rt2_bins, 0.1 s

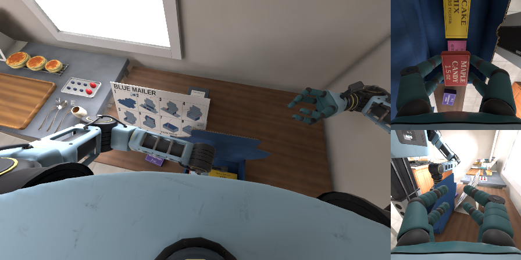R 399 -291 1121, -23 97 -4, 97 23 0, 26, tips 19 -21 131, 19 21 131, -19 21 131, -19 -21 131. L 209 -4 892, 0 0 -100, -100 8 0, 44, tips 19 30 131, 19 -31 131, -19 -30 131, -19 30 131. Base. Head 6 66. Camera 112 4 1519, 40 4 -91, 11 -99 0

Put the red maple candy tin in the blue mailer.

0 128 128 128 128 128 128 196 128 128 128 128 128 128 128 128 128 128 128 128 128 127 117 128 128 128 187 128 128 128 128 128 128 128 128 128 128 128 128 128 128 128 128 128
